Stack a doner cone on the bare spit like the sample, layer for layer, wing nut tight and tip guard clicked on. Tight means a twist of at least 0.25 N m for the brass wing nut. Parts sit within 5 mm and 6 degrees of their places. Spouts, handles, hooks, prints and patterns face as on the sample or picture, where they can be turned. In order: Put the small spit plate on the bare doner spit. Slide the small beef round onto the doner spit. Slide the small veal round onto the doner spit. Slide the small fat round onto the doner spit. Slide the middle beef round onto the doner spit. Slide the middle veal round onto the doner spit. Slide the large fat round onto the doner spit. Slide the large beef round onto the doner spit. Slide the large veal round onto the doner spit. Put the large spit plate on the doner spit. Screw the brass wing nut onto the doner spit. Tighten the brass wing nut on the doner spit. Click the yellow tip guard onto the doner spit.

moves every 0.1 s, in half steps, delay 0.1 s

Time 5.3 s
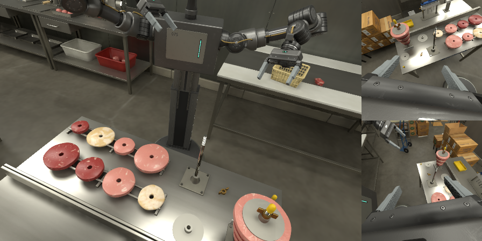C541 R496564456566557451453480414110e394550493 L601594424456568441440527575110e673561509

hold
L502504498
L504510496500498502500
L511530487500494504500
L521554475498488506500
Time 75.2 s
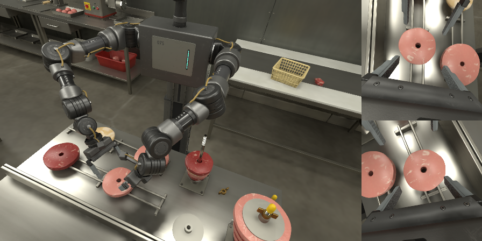C541 R442688379542586472443500418110e385597446 L466683364459586530556498583109e536600392

R484502499 L485530485
R492502500 L492516492496502500500
R498500500
L500504498
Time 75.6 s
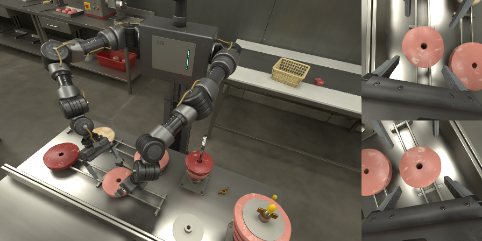C541 R439689379541587471442500418110e383597447 L463688362460587529558500581109e526607397

hold
hold
hold
R500508500 L500508500
R500518500 L502518500
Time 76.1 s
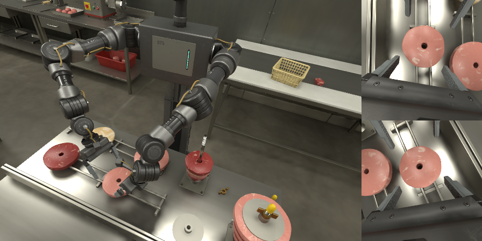C541 R439689379541587471442500418110e383597447 L463689362460587529558500581109e525607397

R500536500 L502536500
R500548500 L500548500
R500548500 L500550502
R500538500 L498538500
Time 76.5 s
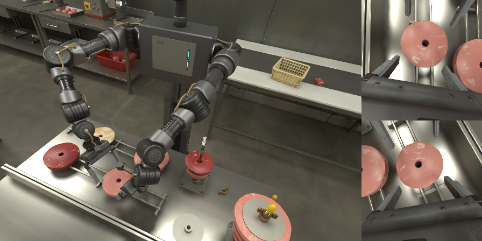C541 R439695379541587471442500418110e385602446 L463695362460587529558500581109e523613400

R504524498 L496522502
R508512496 L494512506
R512502493 L490504507
R517500489500500500497 L483502511500500502497
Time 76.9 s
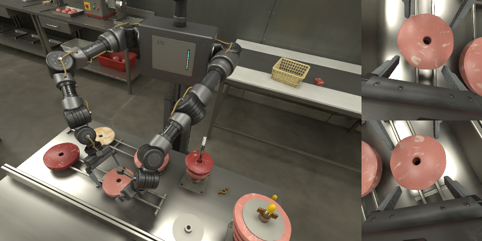C541 R440701378541587471442500418110e387606445 L462701362460587529558500581109e521618402

R513500491 L485500509500500500496
R506500494 L492500506500500500500
hold
R506500496500500498497 L494500506502500502497
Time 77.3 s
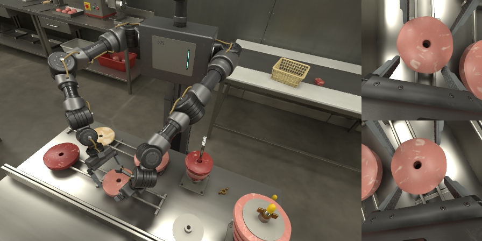C541 R441701377541587472442500418108e388606444 L461701363460587528558500581106e520618403

hold
hold
hold
R506500496498500498497
R506500496500500498496 L494500506500500502497
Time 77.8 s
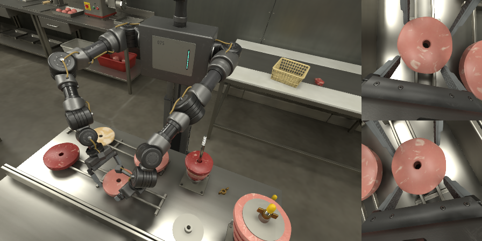C541 R441701377541587472442500418106e389606444 L460701364460587528558500582105e520618403

R506500496500500500508
R506500496500502500508
hold
hold
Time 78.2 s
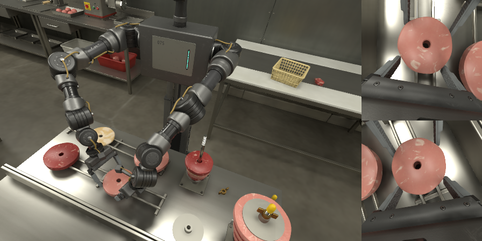C541 R442701377540587472442500418105e389606444 L460701364460587528558500582104e520618402

R506496496498500498500 L494496504
R506488496 L494488504
R506474496 L494474504
R510458497 L498460504
R522444495 L510448505
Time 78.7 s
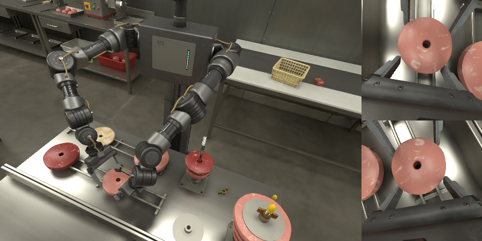C541 R441699377540587472442500418105e388605444 L460698363460587528558501582104e521616401

R536434494 L524436501
R561424489 L548426497502502502500
R581418484498502498500 L567420491
R591414483 L579416490
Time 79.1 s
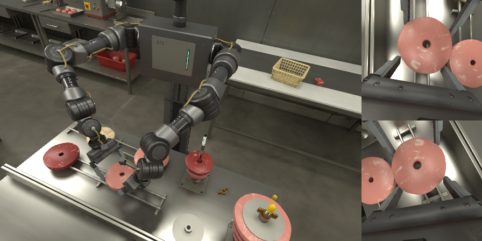C541 R449686376540587472442500419105e389598443 L468686362460587528558501581104e532604394

R595412485 L583414492
R595410487e554442473 L582412494
R593412487498498498500 L580412496
R593412489 L580412498
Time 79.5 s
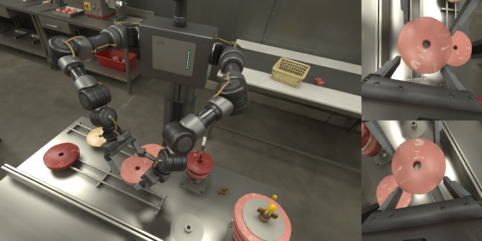C541 R466669373540587472441501419105e398588437 L485669359460587528558501581104e553590387

R593412489 L582414498
R595412491498496498500 L582416500504498500500
R595412491 L582416502
R592414495496496498500 L582416504502498502500
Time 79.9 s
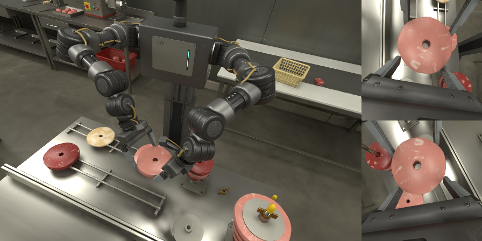C541 R484653371540587473442501418105e410577433 L503653358460587527557501582104e570578387

R592414497496494498500 L582416508502496502500
R594416501496494498500 L583418512
R596418505496494498500 L585422516504496500500
R596422511496492498500 L585426524502494500500
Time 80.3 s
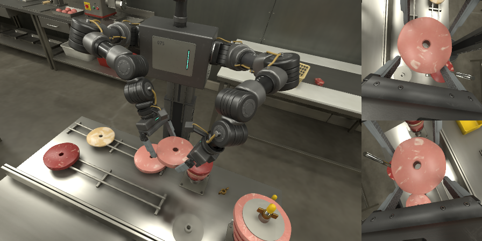C541 R501636371541587474444501417105e425567431 L520636358459587526555501583104e586567391

R595428519496488498500 L586430535502490500500
R592442537496486498500 L583444552504488502500
R585460551496484498500 L577462568504486502500
R567484556496486498500 L558488573504488500500
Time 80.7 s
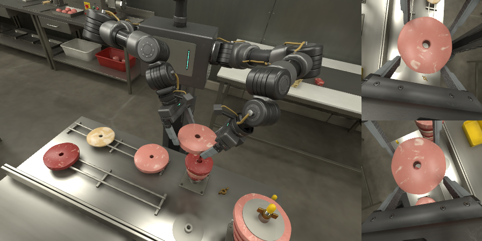C541 R518624376543587477451501413105e438559432 L539624365456587523549501587104e604560400

R543504552496488498500 L534506568502490500500
R522510535498492496500 L511512549504494500500
R509506517498494496500 L499506526
R506502504 L493502512504500502500
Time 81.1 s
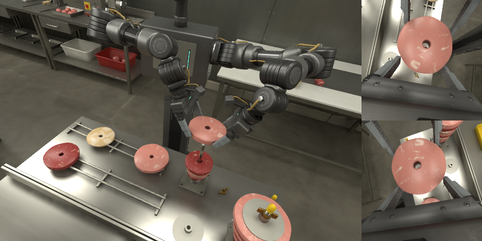C541 R526625386544587480457501410105e441558432 L547625376455587520542501591104e621564408

hold
L498498508
hold
hold
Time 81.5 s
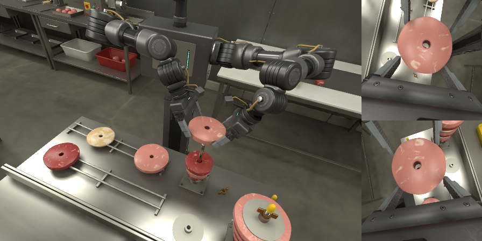C541 R526625386545587480458501409105e441559432 L547626376455587520541501591103e622565408

hold
hold
hold
L494498506
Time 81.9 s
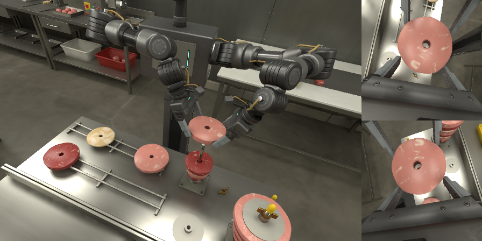C541 R526625386545587480458501409105e441559432 L547626376455587520541501591104e623565408

R508498500 L496500506
R508502500 L496502508
R508514500 L496516508
R506534498 L494534506
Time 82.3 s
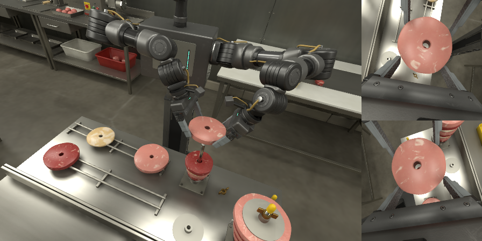C541 R526626386545587480458501409105e441559432 L547626376455587520541501591103e623565408

R508558498 L494560504
R508580498 L494580504
R508594498 L494596504
R508600498 L494602504
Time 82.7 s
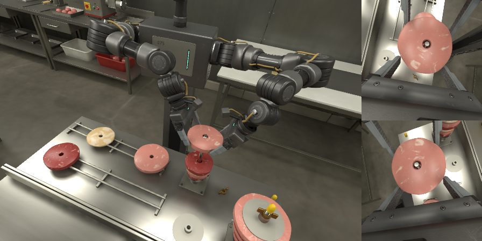C541 R526640386545587480458501409105e440566429 L547640376455587520541500591103e624571407

R508600500e507562484 L494602506e495544486
R506594500 L494596506
R506582500 L494582506
R506566500 L494566506
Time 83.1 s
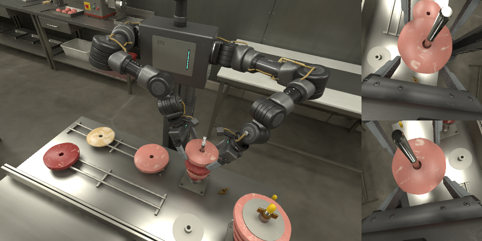C541 R526660386545587480458501409105e441579426 L547660376455587520542500591103e623581404

R506544498 L494546506
R508524498 L496526506
R506508498496500498510 L494510506500502500506
R506500500
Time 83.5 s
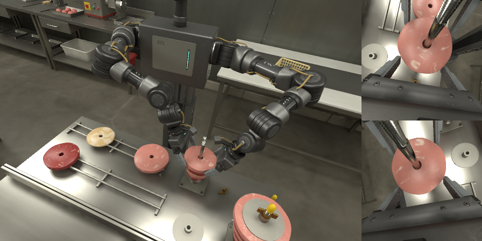C541 R526669386545587480458501409105e442586425 L547669376455587520542500591104e622586403

hold
hold
L502500500
R496500502 L506500498
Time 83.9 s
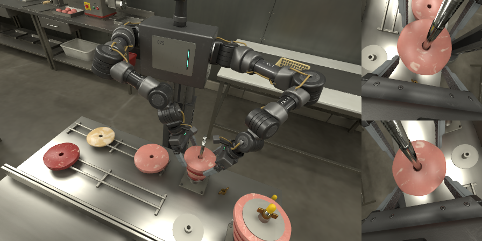C541 R527669386546586479458500409110e442587425 L546669377455587521542500591110e622586402

R494500504 L508500496
R490498503 L508500496
R492498504 L506500498
hold
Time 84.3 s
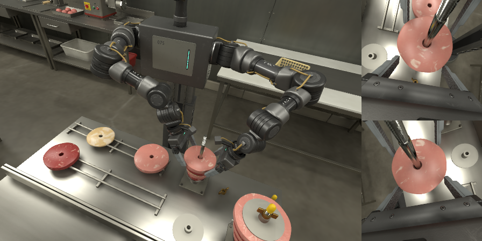C541 R526669387546586479458500409110e440587425 L548669376455587521542500591110e622586403

hold
hold
R498498500 L502498498
R496498502 L502496498
R492494504 L506494498
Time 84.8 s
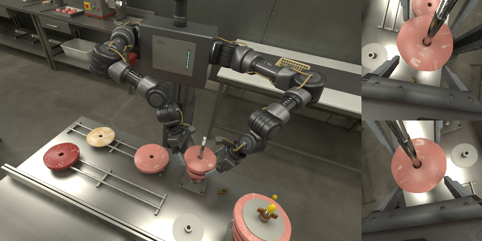C541 R525669387546586479458500409110e440587425 L548669376455587521542500591110e622586403

R486492507 L510490497
R475490513 L512478495502500496500
R461490522502500500500 L512466495502498492500
R436492535 L504448498503498486500
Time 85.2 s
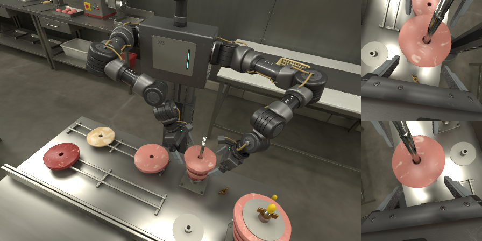C541 R522667389546586479458500409110e437586425 L550666375456587521542499591110e623585403

R413496548502498500500 L496436502503498482500
R401500553502498498500 L478430507503498480500
R397502555 L461434512503498482500e453446484
R397506555e396494537 L445442515503498486500e447450481
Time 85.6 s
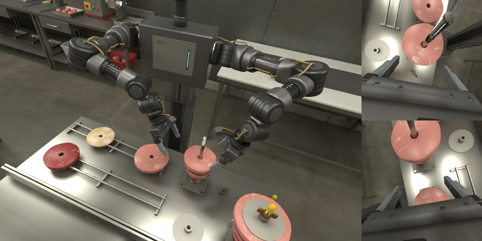C541 R504666398546586480458501409110e420584429 L549653376467592522540493591110e619577402

R397508555502498500500e398492543 L433450519503498490500
R399510553 L419460524502498494500
R399512551500498500500 L406468529502498496500
R401512547500498498500 L396480535
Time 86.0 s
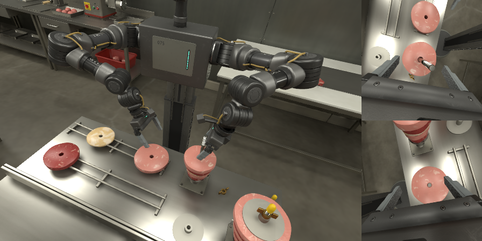C541 R484668410547586481459502409110e398583437 L534644380472593523538489592110e607568398

R404514545 L390488534
R408516541500498500500 L390496536500500504500
R412518539e428508566 L392502538
R418518536500498500500e436506567 L394510538500498506500
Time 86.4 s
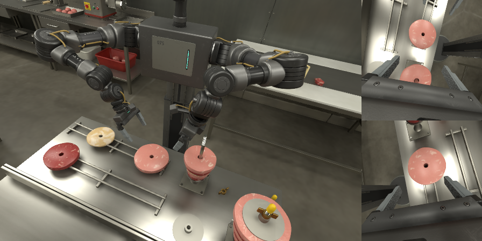C541 R464671419548586481460502408110e379586451 L512642387472593523538488592110e592567393

R422516534500498500500 L394516540498498508500
R422518532500498500500 L394522542498498508500e423516486
R424518532 L394524542498500508500
R424518530498498500500 L396530543500500508500
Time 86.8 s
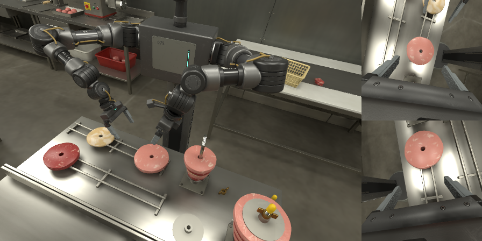C541 R448675426548586481461501408110e367588465 L490645396468592522537491592110e576570389

R428518528 L400536543500500508500
R429518526500498502500 L402540543498498508500
R431518524 L406544543498498508500
R433518523500498502500e473502559 L407548547498498508500
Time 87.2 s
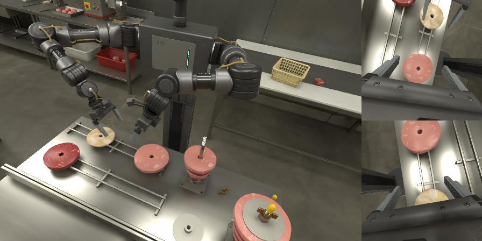C541 R433678432548586481463501407110e358591480 L469653405463591521537494593110e558576388

R433518523500498500500e479500555 L409552547498498508500
R433518523 L411556547498498508500
R433518521500498500500 L417560548498498506500
R435518521500498502500 L421566550498498506500
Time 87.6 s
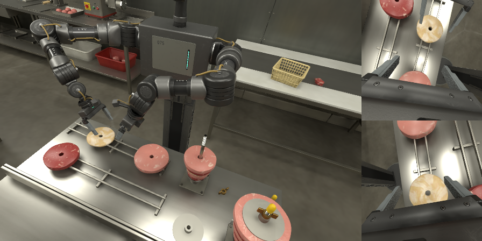C541 R419682437548586482464500407110e354592492 L451664415459589519536496593110e541585390

R437518519500498502500 L425568548498498506500
R437518519e492516544 L429572548498498506500
R439518517502498502500e492516536 L433572547498498506500
R447514513e493510526 L446564541
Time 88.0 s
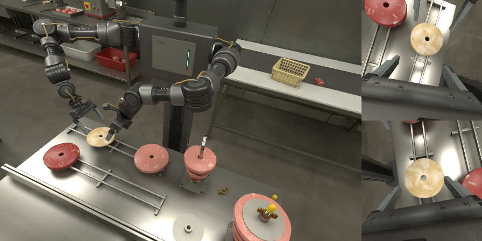C541 R406686441548586482465500406110e351594502 L435678426455588518535499594110e525597396

R459512510e497500516 L460554534500498504500
R476506505e496498508 L477532519
R490504501e500502504 L491518510
L498506502
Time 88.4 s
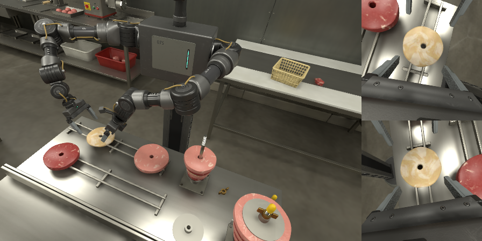C541 R398688443548586483465500406110e351595506 L427688432453587517534500594110e516606402

R500500502
hold
hold
hold
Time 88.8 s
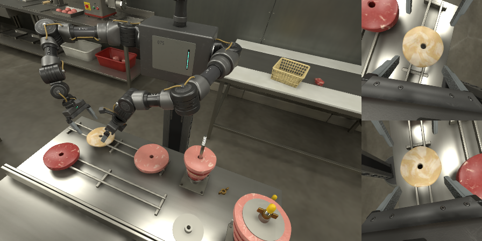C541 R398688443547586483465500406110e351595507 L427688432453587517534500594110e516607403

L502500500
hold
hold
hold
R500508498 L500508498
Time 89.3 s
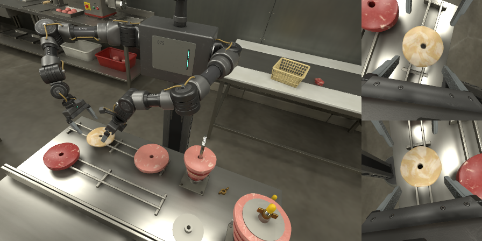C541 R398688443547586483465500406110e350595507 L427688432453587517534500594110e516607403

R500520498 L500520498
R502538498 L500540498
R502552496 L498554498
R500554498 L500556498
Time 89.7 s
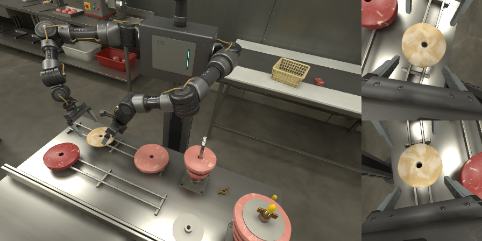C541 R398694443548586483466501406110e351597505 L427694432453587517534500594110e515610404

R500544500 L500544500
R504528498 L498528502498500500500
R510512497 L492512504
R518502495 L484504507
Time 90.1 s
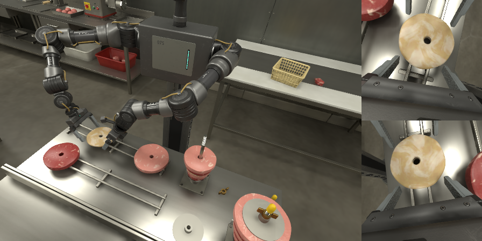C541 R399702442548586483466501406110e352602501 L427702432453587517534500594110e515616406

R522500495500498500497 L480500507500500500497
R516500495 L484500505
R516500495 L484498503500498502508
hold
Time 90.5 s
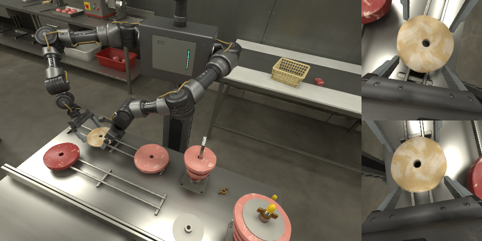C541 R400702442547587483465500406109e352602500 L425702433455588517535500594109e512616408

L486498505502500504508
hold
R514500495498500498497
hold
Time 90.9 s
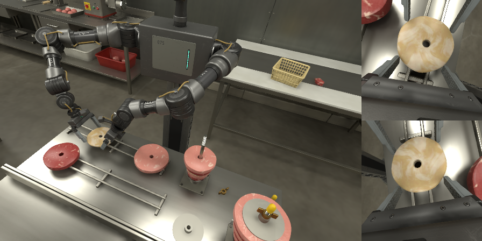C541 R401702442546587484466501406108e352602499 L424702432455588517535500594109e511616408

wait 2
R512496495 L488494507502498504508
R512490495 L488486507
R512474495 L488472507
R516460493 L492458506
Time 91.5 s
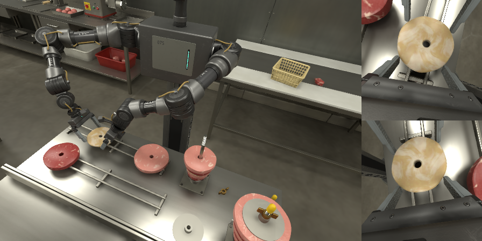C541 R401701442546587484466501406107e352602500 L424702432455588517535500594108e511616408

R529452487e498478494 L502450498
R543450476 L519446489502500504500
R568448462498502496500 L544446472502502506500
R591446449498504496500 L562444457502504506500e573456450
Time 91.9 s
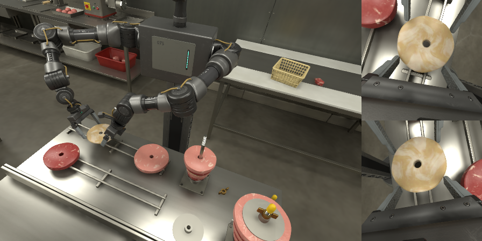C541 R403693440545588483465500406107e352597499 L427694431455588516535500594108e514610404

R603444443 L577444450e585452448
R607442442498502496500 L579440448504502504500
R607442446498502496500 L579440452504502504500
R607440446 L577436452504502504500
